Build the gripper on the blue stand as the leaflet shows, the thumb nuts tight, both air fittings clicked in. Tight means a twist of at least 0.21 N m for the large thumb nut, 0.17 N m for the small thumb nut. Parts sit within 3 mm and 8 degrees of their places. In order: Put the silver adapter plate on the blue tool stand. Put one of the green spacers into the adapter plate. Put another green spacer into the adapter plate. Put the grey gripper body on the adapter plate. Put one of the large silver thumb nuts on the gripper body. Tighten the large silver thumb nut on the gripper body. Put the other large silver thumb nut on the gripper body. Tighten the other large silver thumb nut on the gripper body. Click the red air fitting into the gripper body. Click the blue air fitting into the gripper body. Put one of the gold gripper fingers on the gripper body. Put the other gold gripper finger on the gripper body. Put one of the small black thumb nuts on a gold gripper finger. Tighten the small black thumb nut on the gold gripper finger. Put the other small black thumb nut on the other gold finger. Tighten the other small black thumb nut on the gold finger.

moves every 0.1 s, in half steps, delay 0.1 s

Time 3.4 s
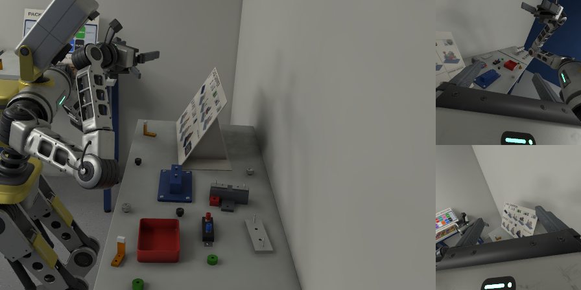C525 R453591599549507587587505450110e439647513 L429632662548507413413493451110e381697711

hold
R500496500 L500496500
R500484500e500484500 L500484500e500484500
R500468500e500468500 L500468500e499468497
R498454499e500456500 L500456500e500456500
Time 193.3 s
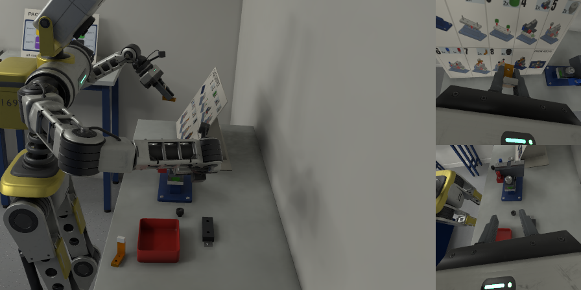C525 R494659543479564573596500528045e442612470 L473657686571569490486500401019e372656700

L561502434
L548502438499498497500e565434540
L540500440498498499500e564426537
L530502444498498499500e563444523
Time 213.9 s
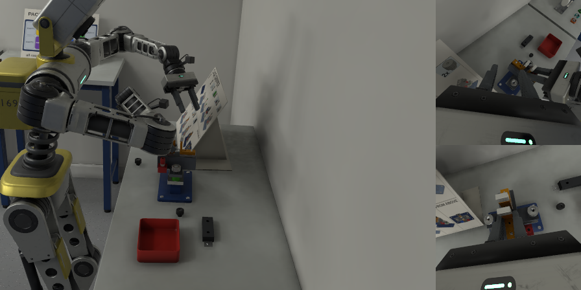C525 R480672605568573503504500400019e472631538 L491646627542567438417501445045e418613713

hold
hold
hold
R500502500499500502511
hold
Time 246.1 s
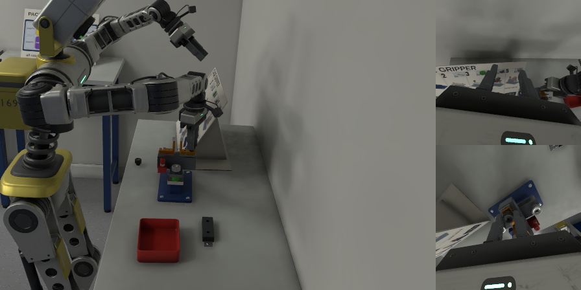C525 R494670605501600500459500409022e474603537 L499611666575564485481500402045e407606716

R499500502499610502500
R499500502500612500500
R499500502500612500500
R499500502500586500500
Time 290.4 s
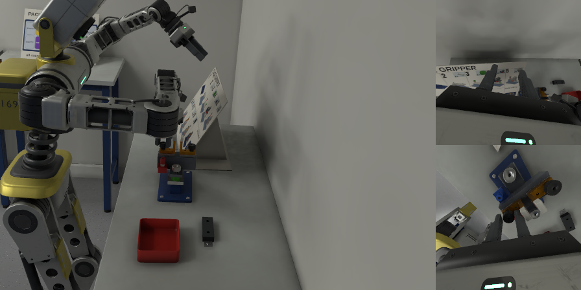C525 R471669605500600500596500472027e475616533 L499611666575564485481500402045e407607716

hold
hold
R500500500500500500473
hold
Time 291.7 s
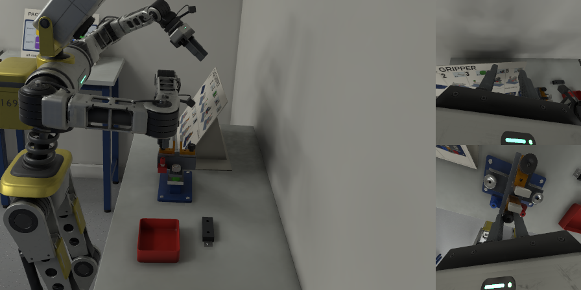C525 R471670605500600500547500412022e475617533 L499611666575564485481500402045e407607716

R500500500498610499500
R500500500498610499500
R500500500500608500500
R500500500500608500500e500500500
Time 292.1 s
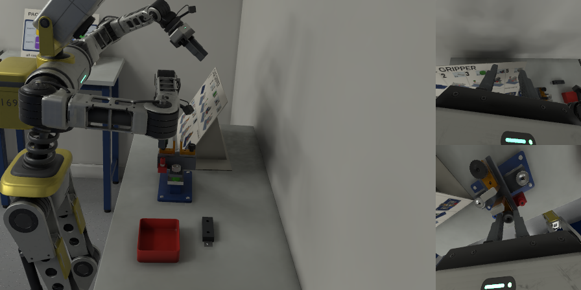C525 R471670605500600500469500405022e475617533 L499611666575564485481500402045e407607716

R500500500499610502500
R500500500499610502500
R498500499500610500500
R498500499500610500500e500500500
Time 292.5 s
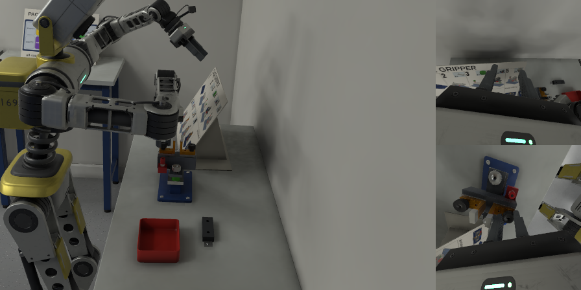C525 R471670605500600500406501466022e475618533 L499611666575564485481500402045e407607716

R500500500499610502500
R500500500499608502500
R498500499500608500500
R498500499500610500500
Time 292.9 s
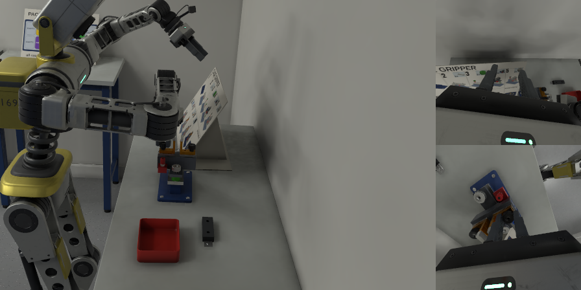C525 R471670605500600500410500543022e474619533 L499611666575564485481500402045e407607716

R500500500500610500500e500502500
R500500500502610501500
R500500500502610501500
R498500499500608500500
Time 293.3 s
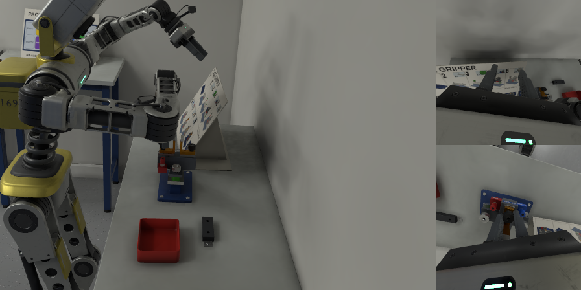C525 R471670605500600500460500592022e474620533 L499611666575564485481500402045e407607716

R498500499500608500500e500502500
R500500500500610500500
R500500500500610500500
R500500500500610500500
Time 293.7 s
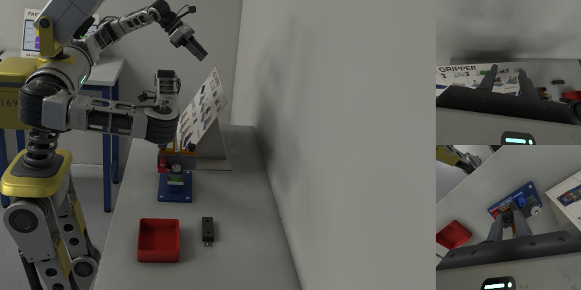C525 R471670605500600500547500588022e474621533 L499611666575564485481500402045e407607716

R500500500500608500500
R500500500500602500500e500502500
R500500500500566500500
hold
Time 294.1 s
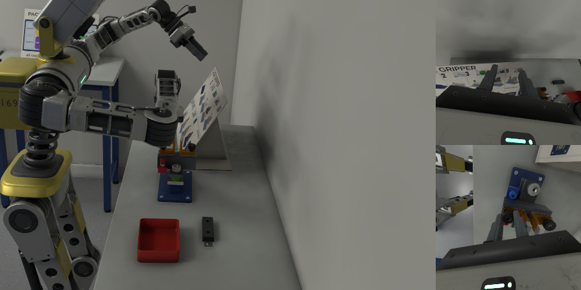C525 R471670605500600500591500542022e474623533 L499611666575564485481500402045e407607716

hold
hold
R500500500500500500510
R500500500500500500504
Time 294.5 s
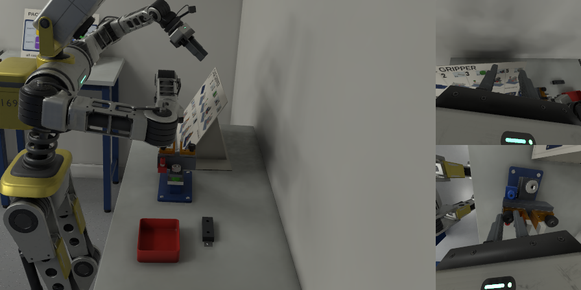C525 R471670605500600500592500538025e474622533 L499611666575564485481500402045e407607716

R500500500
hold
R500496500500476500500
R500492500500434500500
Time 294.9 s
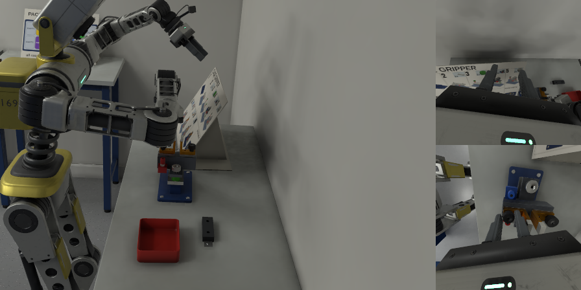C525 R471670605500600500592500540026e474622533 L499611666575564485481500402045e407607716

R500488500500402500504
R500488500500392500500
R499492502500390500500
R500496500500390500500e501488498
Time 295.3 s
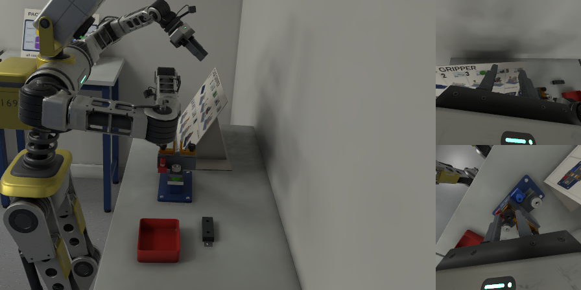C525 R471667605500600500545500589030e474621533 L499611666575564485481500402045e407607716

R500500500500390500500
R500500500500392500500
R500500500500392500500
R500500500500390500500
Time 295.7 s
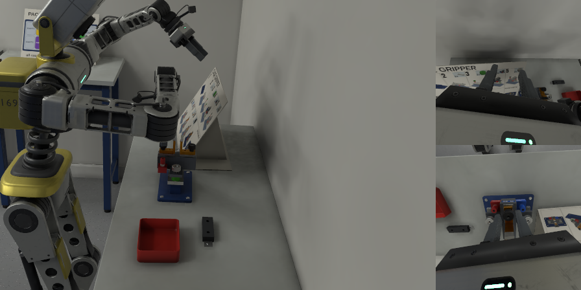C525 R471667605500600500458500591030e474619533 L499611666575564485481500402045e407607716

R500500500500390500500
R500500500500392500500e501488498
R500500500500392500500
R500500500500390500500
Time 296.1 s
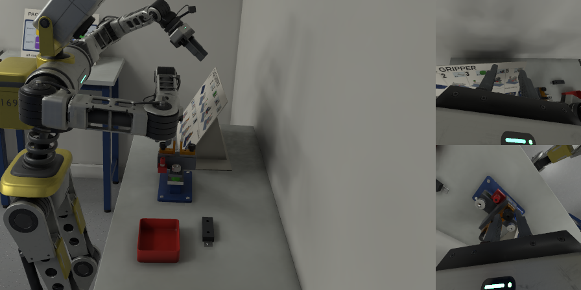C525 R471667605500600500409500542030e475618533 L499611666575564485481500402045e407607716

R500500500500390500500
R500500500500392500500
R500500500498392499500
R500500500498390499500
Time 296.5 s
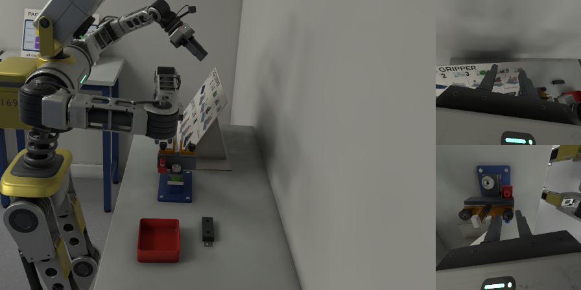C525 R471667605500600500411500455030e475618533 L499611666575564485481500402045e407607716

R500500500500390500500
R500500500500390500500e500494500
R500500500500390500500
R500500500500392500500
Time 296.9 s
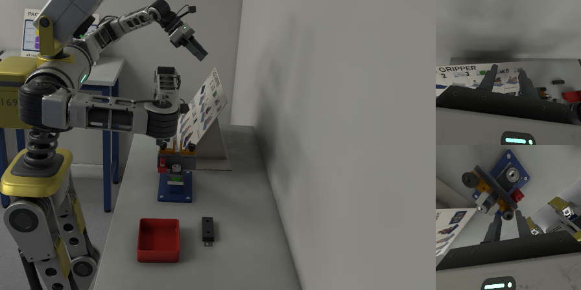C525 R471667605500600500472500404030e475617533 L499611666575564485481500402045e407606716

R500504500500392500497
R500508500500390500500
R500510500500390500500
R500512500500392500500e501494498
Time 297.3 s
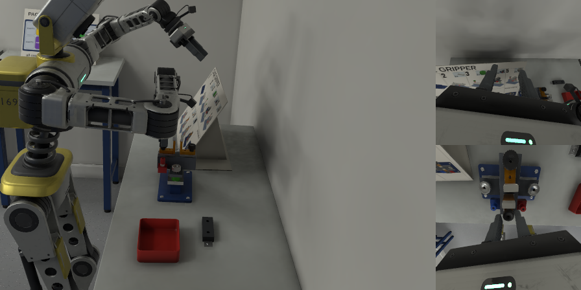C525 R471668605500600500549500413027e475617533 L499611666575564485481500402045e407606716

R500510500500392500500
R500502500500390500500
R500498500500414500500
R500500500500458500500
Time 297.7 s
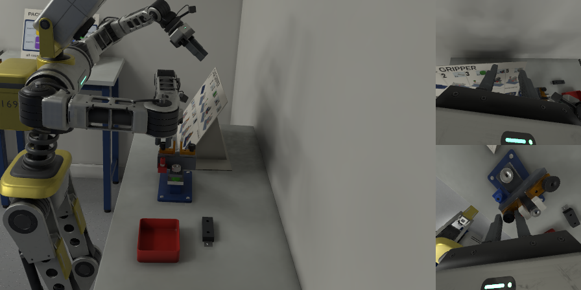C525 R471669605500600500595500469027e475617533 L499611666575564485481500402045e408607716

hold
hold
hold
R500500500500500500473
hold
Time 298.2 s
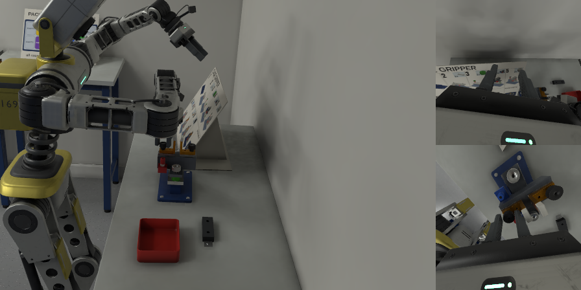C525 R471670605500600500596500473027e475617533 L499611666575564485481500402045e407607716

hold
hold
R500500500500524500500
R500500500500566500500
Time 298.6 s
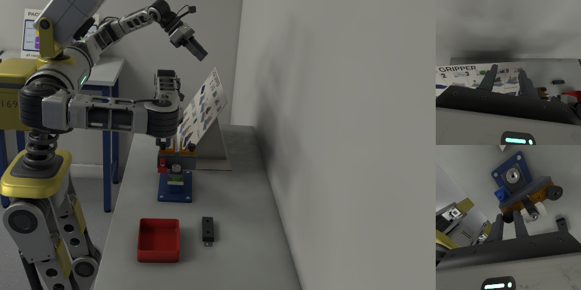C525 R471670605500600500596500473022e475617533 L499611666575564485481500402045e407607716

R500500500500598500500
R500500500500608500500
R500500500500608500500e500496500
R500500500500608500500
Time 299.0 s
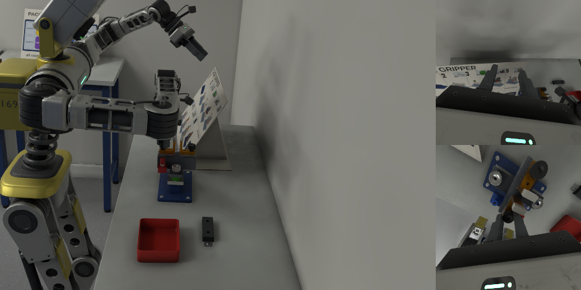C525 R471670605500600500563500423022e475618533 L499611666575564485481500402045e407607716

R498500499500610500500
R498500499500610500500
R500500500500610500500
R500500500500610500500
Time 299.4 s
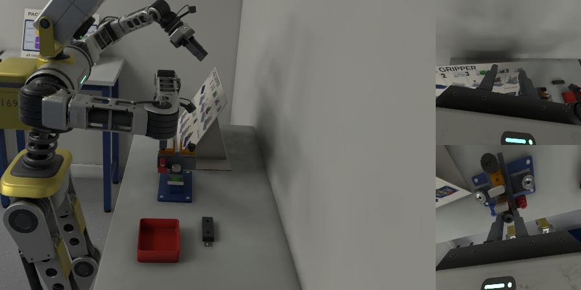C525 R471670605500600500488500401022e475618533 L499611666575564485481500402045e407607716

R500500500500610500500
R500500500500608500500e500500500
R500500500500608500500
R498500499500610500500
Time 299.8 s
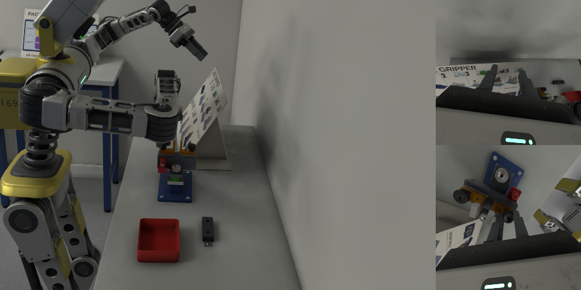C525 R471670605500600500415500447022e475619533 L499611666575564485481500402045e407607716

R500500500500610500500
R500500500500610500500
R500500500500610500500e500500500
R500500500500608500500
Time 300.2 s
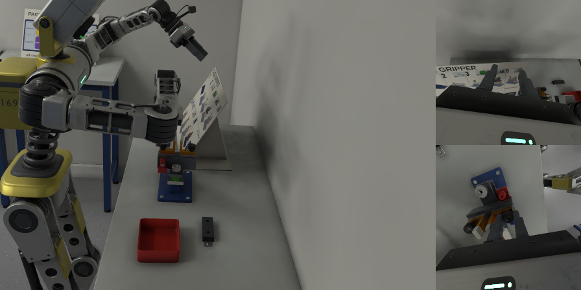C525 R471670605500600500401500515022e474621533 L499611666575564485481500402045e407607716

R500500500500610500500
R500500500500610500500
R500500500500610500500
R498500499500612500500
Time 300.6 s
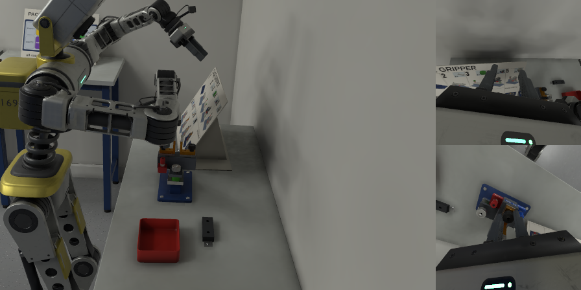C525 R471670605500600500442500581022e474622533 L499611666575564485481500402045e407607716

R498502499500612500500e499506497
R500502500500612500500
R500500500500612500500
R501500498500612500500
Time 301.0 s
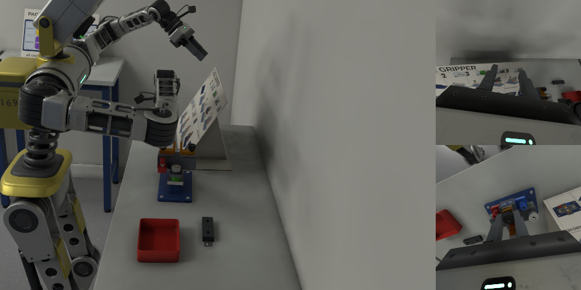C525 R471670605500600500517500598023e474623533 L499611666575564485481500402045e407607716

R501500498500614500500
R501500498500614500500e499506497
R499502497500586500500
R499502497500546500500
